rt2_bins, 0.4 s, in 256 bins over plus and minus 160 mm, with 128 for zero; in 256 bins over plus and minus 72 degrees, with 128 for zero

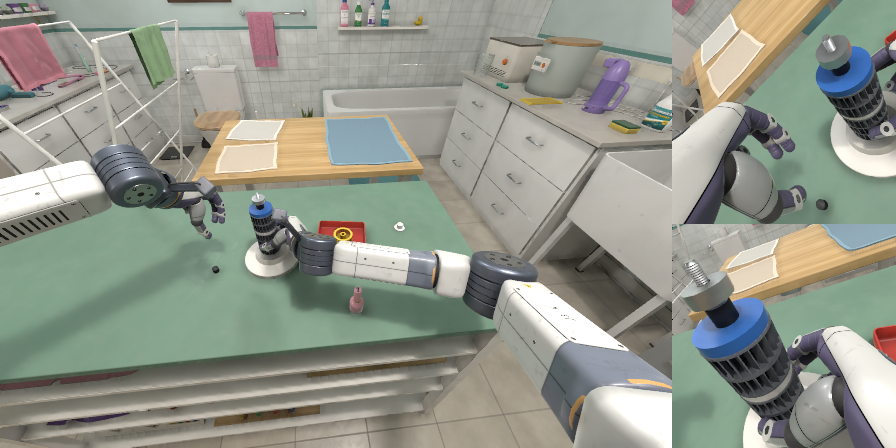R 618 123 909, 27 78 -57, 94 -33 0, 49, tips 16 13 124, 24 76 125, 6 77 125, -10 43 56, -22 42 51. L 590 237 987, 0 0 -100, -98 18 0, 36, tips 15 -21 124, 24 -72 126, 6 -73 125, -10 -40 66, -21 -39 60. Base. Camera 132 -7 1388, 74 -7 -67, -9 -100 0

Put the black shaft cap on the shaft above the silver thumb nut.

0 128 128 128 128 128 128 165 128 128 128 128 128 128 128 128 128 128 128 128 128 128 128 123 148 65 129 128 148 158 128 128 128 128 128 128 128 128 128 128 128 128 128 128 128 128 128 128
